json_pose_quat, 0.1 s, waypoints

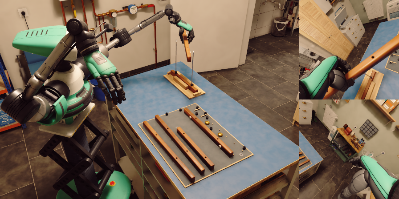R 431 -321 594, 0 0 -100, 88 -48 0, 96, tips 15 -12 123, 21 106 124, 4 106 125, -13 107 122, -28 104 102. L 509 596 373, 0 1 -100, -97 -24 -1, 17, tips 15 -30 124, 21 -63 125, 4 -63 125, -12 -62 121, -28 -61 109. Base. Camera 797 -997 1096, -26 77 -58, 95 29 -5
{"right": {"position": [0.431, -0.321, 0.594], "rotation": [0.002, -0.860, -0.510, 0.000], "gripper": 0.096, "thumb": [0.015, -0.012, 0.123], "index": [0.021, 0.106, 0.124], "middle": [0.004, 0.106, 0.125], "ring": [-0.013, 0.107, 0.122], "little": [-0.028, 0.104, 0.102]}, "left": {"position": [0.509, 0.596, 0.373], "rotation": [0.007, -0.786, 0.618, 0.002], "gripper": 0.017, "thumb": [0.015, -0.030, 0.124], "index": [0.021, -0.063, 0.125], "middle": [0.004, -0.063, 0.125], "ring": [-0.012, -0.062, 0.121], "little": [-0.028, -0.061, 0.109]}, "base": [0.000, 0.000, 0.000]}

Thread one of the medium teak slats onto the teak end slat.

{"right": {"position": [0.430, -0.321, 0.594], "rotation": [0.003, -0.859, -0.511, 0.000]}, "left": {"position": [0.506, 0.610, 0.374], "rotation": [0.007, -0.816, 0.577, 0.003], "gripper": 0.003, "thumb": [0.014, -0.046, 0.119], "index": [0.020, -0.054, 0.123], "middle": [0.004, -0.058, 0.124], "ring": [-0.013, -0.060, 0.121]}}
